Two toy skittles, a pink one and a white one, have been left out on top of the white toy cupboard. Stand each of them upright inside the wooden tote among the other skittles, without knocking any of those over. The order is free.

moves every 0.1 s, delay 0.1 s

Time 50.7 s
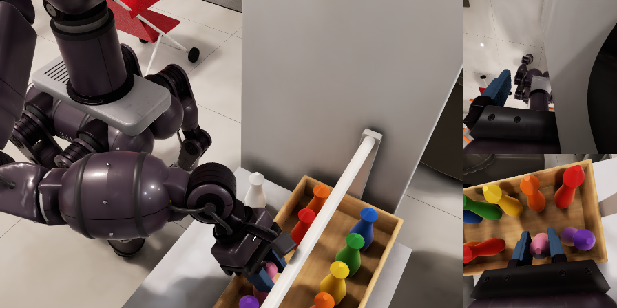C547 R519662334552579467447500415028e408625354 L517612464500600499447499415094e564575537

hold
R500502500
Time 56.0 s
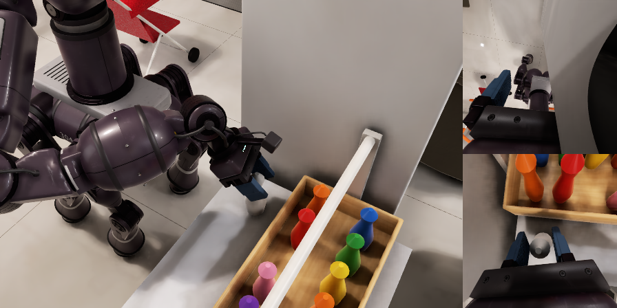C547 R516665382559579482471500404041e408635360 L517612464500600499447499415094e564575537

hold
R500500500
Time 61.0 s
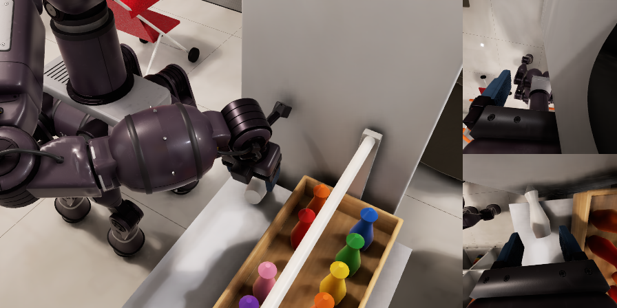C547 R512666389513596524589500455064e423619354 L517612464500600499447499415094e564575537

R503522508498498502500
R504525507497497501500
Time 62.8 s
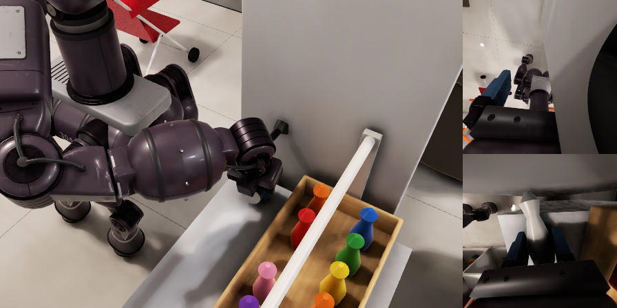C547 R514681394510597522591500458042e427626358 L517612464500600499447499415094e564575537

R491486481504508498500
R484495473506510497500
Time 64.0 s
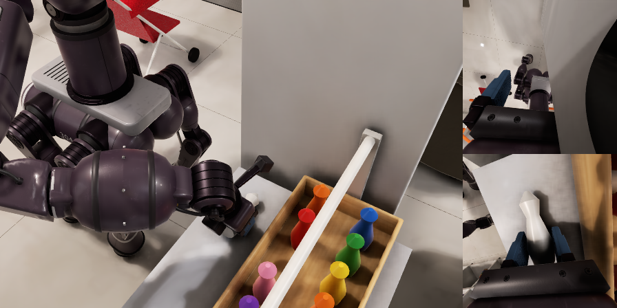C547 R504681374522593529579500439042e408622353 L517612464500600499447499415094e564575537

R500501500500500500509
R500502500500500500510
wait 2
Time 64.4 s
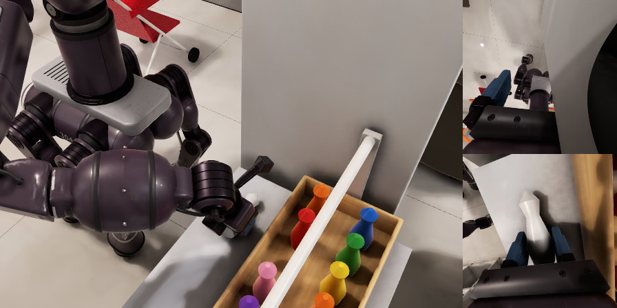C547 R504681374522593529579500439042e409622353 L517612464500600499447499415094e564575537

hold
R501500501
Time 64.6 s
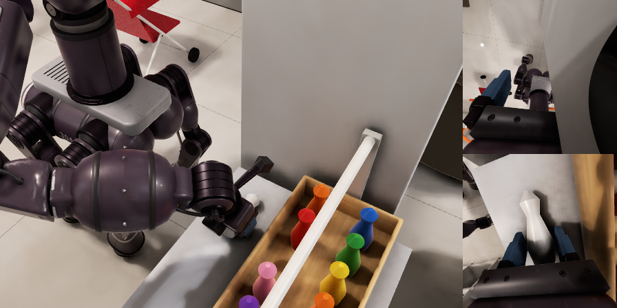C547 R504681374522593529579500439052e409622353 L517612464500600499447499415094e564575537

R504499505499500501500
R508499511498499502500
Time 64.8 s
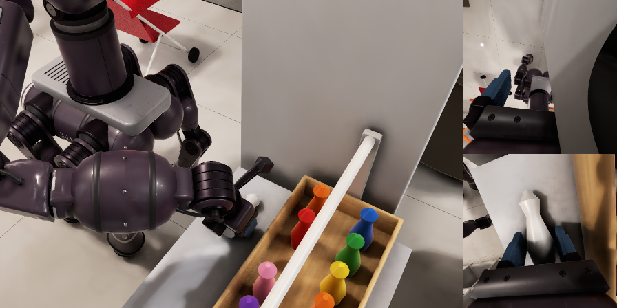C547 R504681374522593529579500439052e409622353 L517612464500600499447499415094e564575537

R512500517496499502500
R514501521496499503500
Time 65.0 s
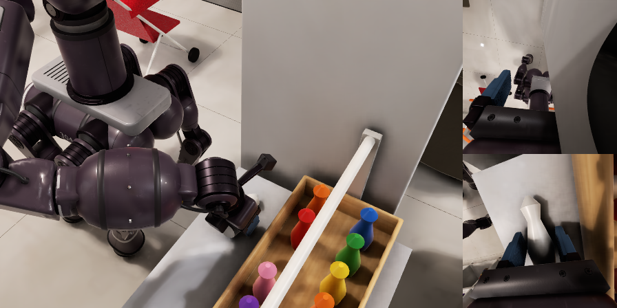C547 R505681376521594528579500439052e411623354 L517612464500600499447499415094e564575537

R514500521496498503500
R512501518496498503500
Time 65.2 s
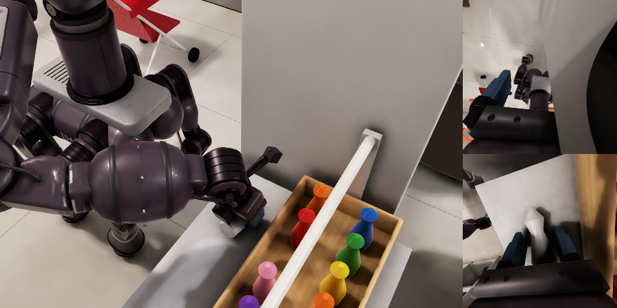C547 R508681380519595525580500440052e415624355 L517612464500600499447499415094e564575537

R510501514497499502500
R507501509
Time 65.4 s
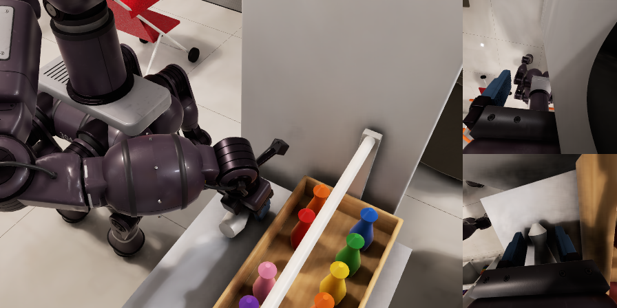C547 R511681384517596523581500441052e419625356 L517612464500600499447499415094e564575537

R504500505499500501500
hold
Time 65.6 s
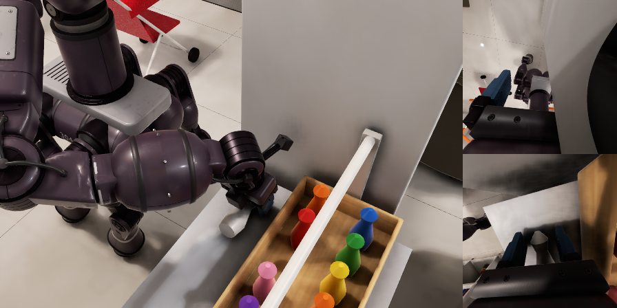C547 R512681386516596521581500441052e421626357 L517612464500600499447499415094e564575537

hold
R499500500500500500497
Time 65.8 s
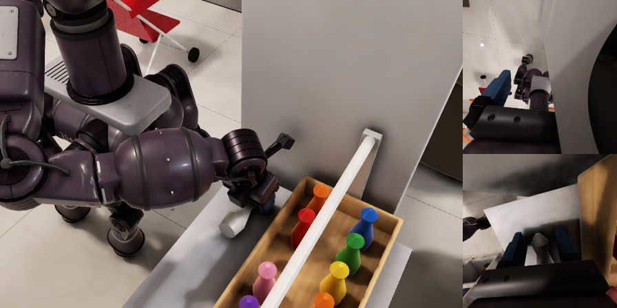C547 R513681387515597521581500441052e422626357 L517612464500600499447499415094e564575537

hold
hold
hold
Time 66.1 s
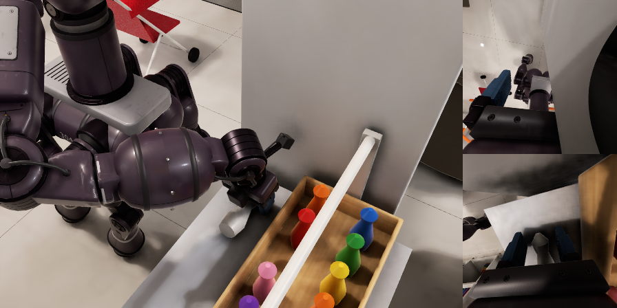C547 R512681387515597521581500441052e422626357 L517612464500600499447499415094e564575537

R500500499500500500497
hold
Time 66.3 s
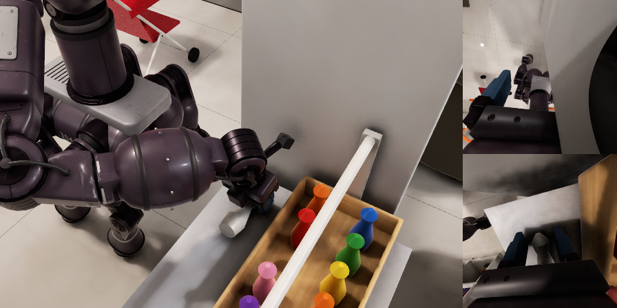C547 R512681387515597521581500441049e422626357 L517612464500600499447499415094e564575537

R500500500500500500497
hold
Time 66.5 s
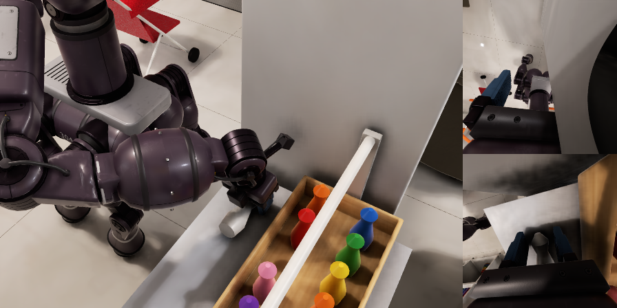C547 R512681387515597521581500441046e422626357 L517612464500600499447499415094e564575537

R500500500500500500497
hold
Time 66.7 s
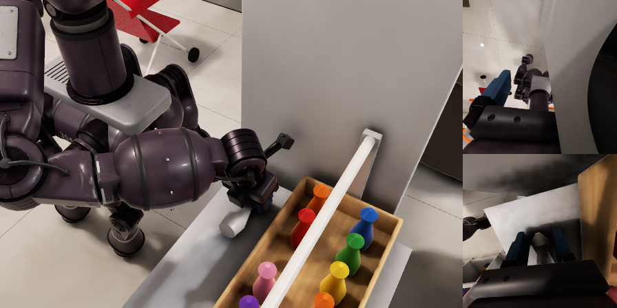C547 R512681387515597521581500441043e422626357 L517612464500600499447499415094e564575537

R500500500500500500497
hold
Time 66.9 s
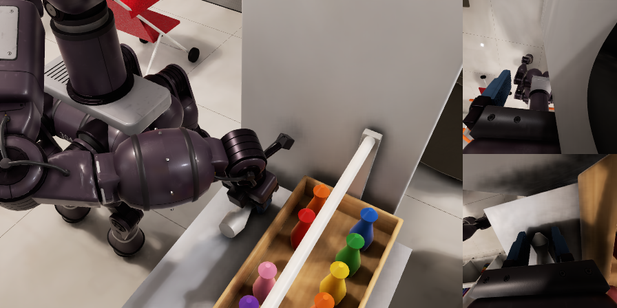C547 R512681387515597521581500441040e422626357 L517612464500600499447499415094e564575537

R500500500500500500497
hold
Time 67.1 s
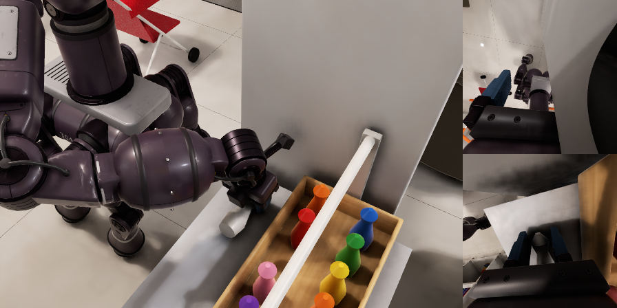C547 R512681387515597521581500441037e422626357 L517612464500600499447499415094e564575537

R500500500500500500497
hold
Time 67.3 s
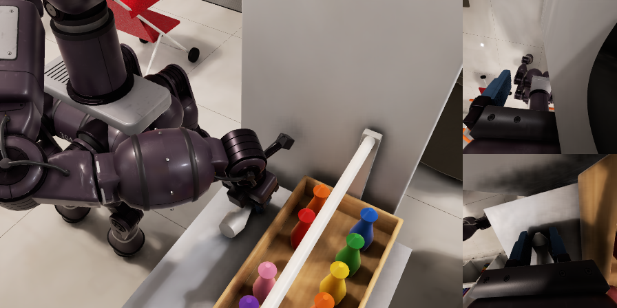C547 R512681387515597521581500441034e422626357 L517612464500600499447499415094e564575537

R500500500500500500497
hold
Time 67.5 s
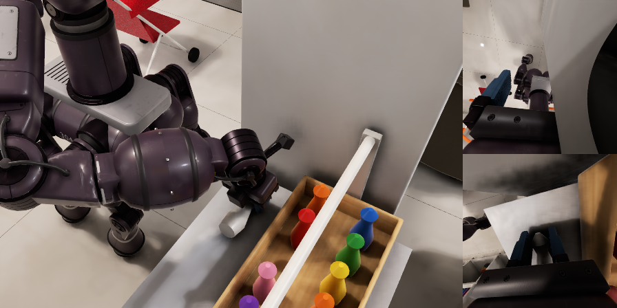C547 R512681387515597521581500441031e422626357 L517612464500600499447499415094e564575537

hold
hold
R499495499502500499500
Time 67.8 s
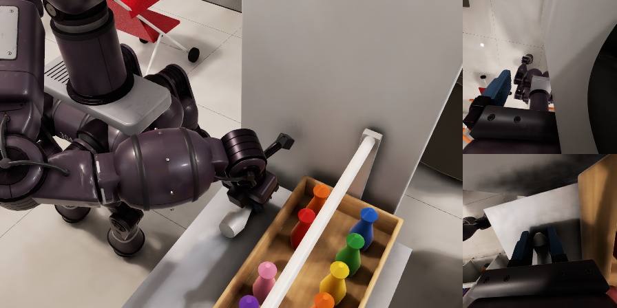C547 R512681387515597521581500441029e422626357 L517612464500600499447499415094e564575537

R498489497503500497500
R496482494504500496500
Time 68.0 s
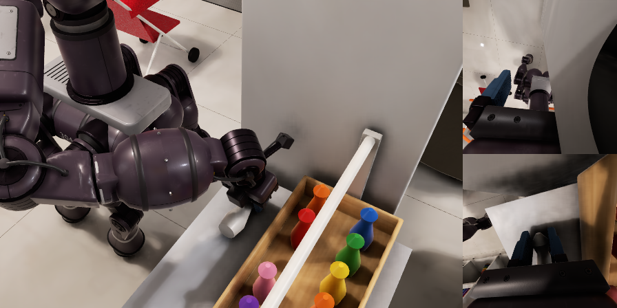C547 R512680386516596522581500441029e421625357 L518612464500600499447499415094e564575537

R494478492505500497500
R492475489505500497500
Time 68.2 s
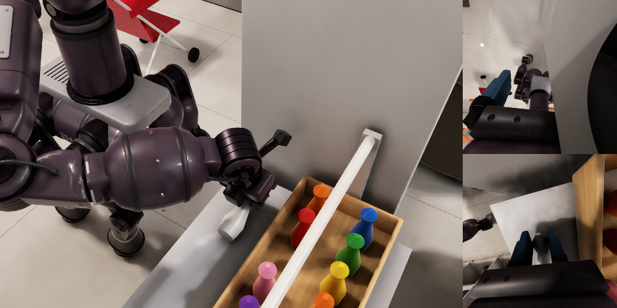C547 R511676385519595525581500441029e419624355 L517612464500600499447499415094e564575537

R490474486505500496500
R487476483505500496500e479483490
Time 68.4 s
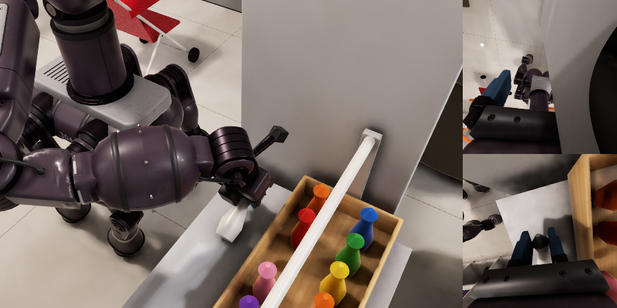C547 R510671382521594528581500441029e416621354 L518612464500600499447499415094e564575537

R486480481505500496500e478483491
R485484480505500497500
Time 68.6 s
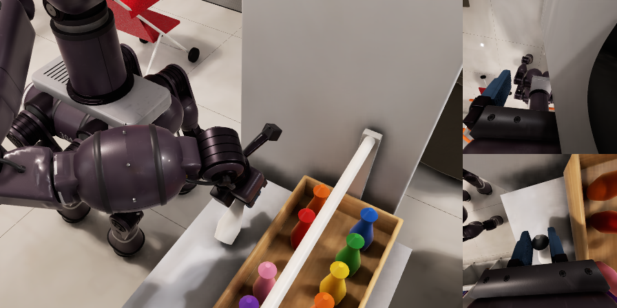C547 R507666379523592532581500441029e412618352 L517612464500600499447499415094e564575537

R485487480505500497500
R484491480504500497500
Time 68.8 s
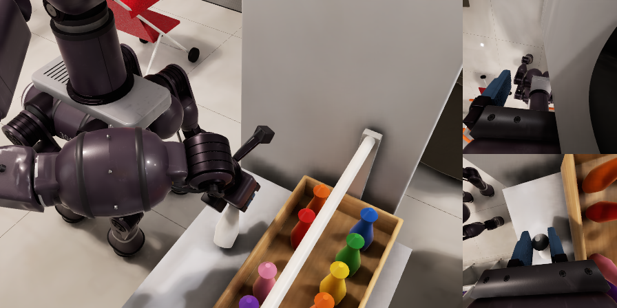C547 R504663375525590535581500441029e407615350 L518612464500600499447499415094e564575537

R486495481504499497500
R487498482504499497500
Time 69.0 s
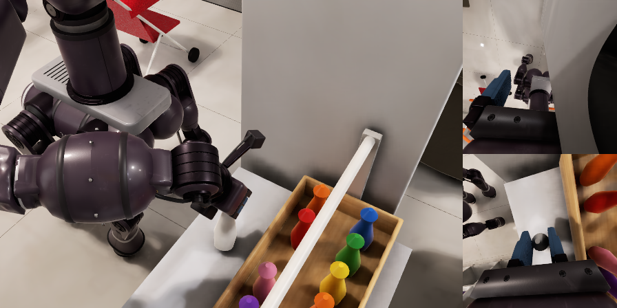C547 R501661370528589537581500441029e402613349 L517612464500600499447499415094e564575537

R489500484503500498500
R491501488502500498500
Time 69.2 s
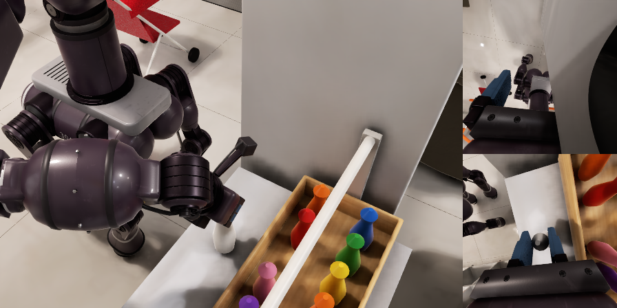C547 R498661367529587540581500442029e399612349 L517612464500600499447499415094e564575537

R493501491
R496501495501500500500
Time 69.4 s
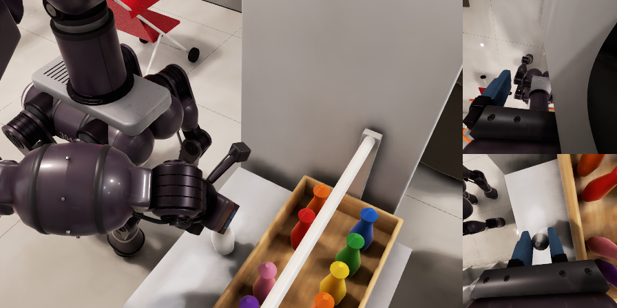C547 R496661364530586542581499442029e397611349 L517612464500600499447499415094e564575537

hold
hold
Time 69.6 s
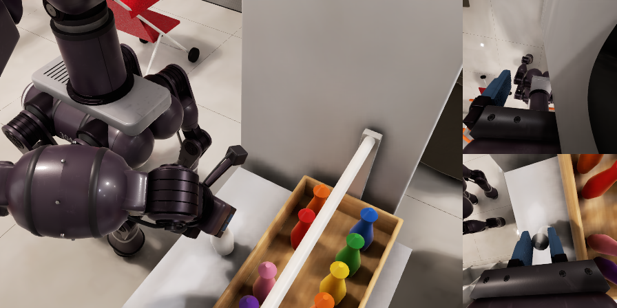C547 R496661363530586542581500442029e396611349 L517612464500600499447499415094e564575537

hold
R503501498503500504500
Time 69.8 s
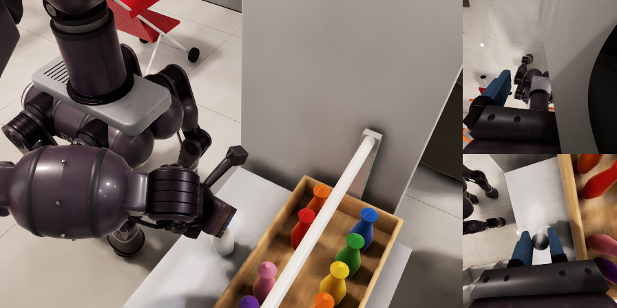C547 R496661364530586542581500442029e396611349 L517612464500600499447499415094e564575537

R506501495506500507500
R508502494507500508500
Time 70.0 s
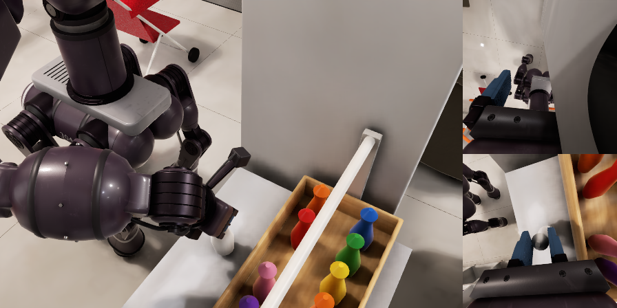C547 R496661363527585544581505442029e397611349 L517612464500600499447499415094e564575537

R506501495506500507517
hold
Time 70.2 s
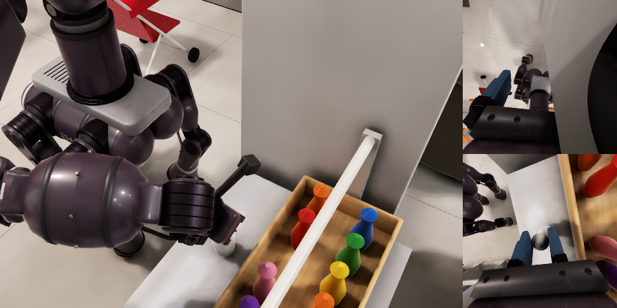C547 R498661362522585549581512442029e401613349 L517612464500600499447499415094e564575537

hold
R500500500
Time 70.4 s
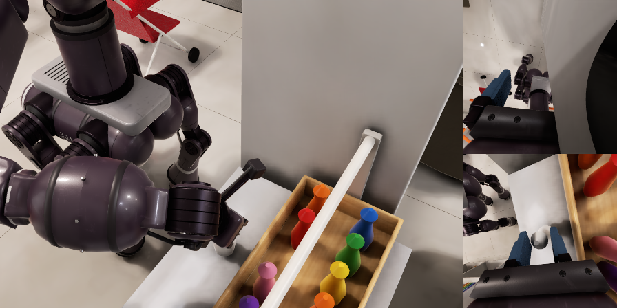C547 R498661361520584550581515443043e403613350 L517612464500600499447499415094e564575537

R500500500500502500510
R501502500500507499500
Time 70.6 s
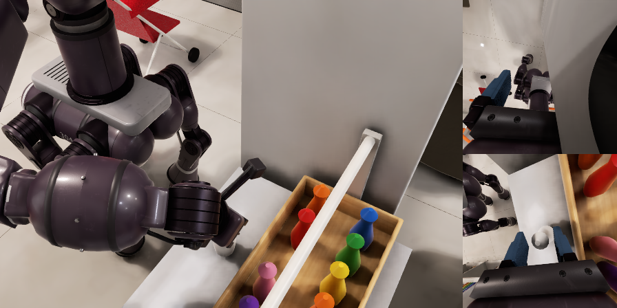C547 R498661361521584550580515442053e403613350 L517612464500600499447499415094e564575537

R502502500499513498500
R502502500498517497500
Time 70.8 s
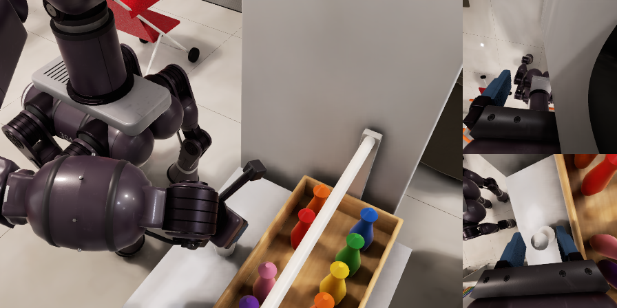C547 R499662361524584548577514437056e402613350 L517612464500600499447499415094e564575537

R503502500498518497500
R502503500498518497500e486495500
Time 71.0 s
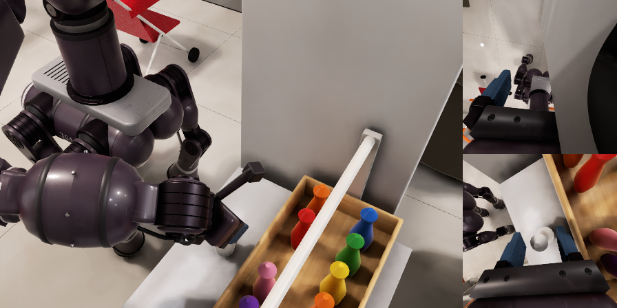C547 R499662361532584544568511428056e400613350 L517612464500600499447499415094e564575537

R502503499498517497500
R502502499498517497500
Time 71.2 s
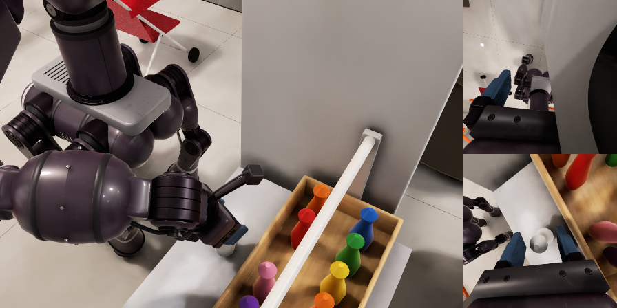C547 R500663361539584538559509419056e397612350 L518612464500600499447499415094e564575537

R502502499499517497500
R502503499498518497500
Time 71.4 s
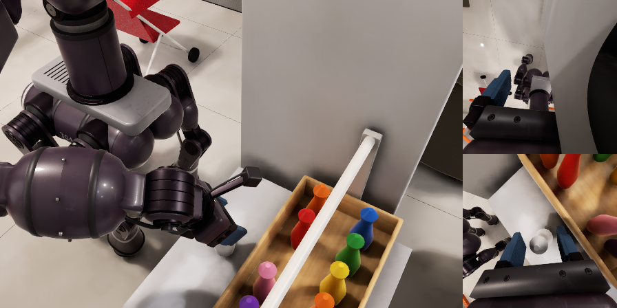C547 R500663361545583532548507413056e394612350 L517612464500600499447499415094e564575537

R502503499498518497500
R502502499498517497500
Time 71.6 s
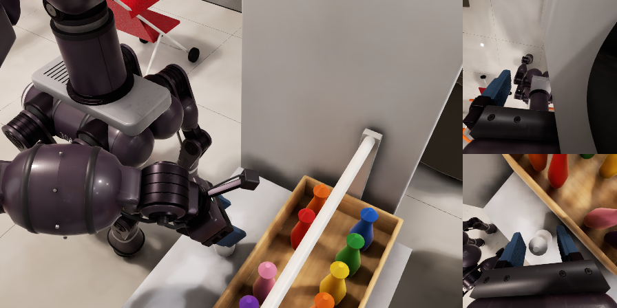C547 R501664361550583524537505407056e392611350 L517612464500600499447499415094e564575537

R502502499498517497500
R501503499498517497500
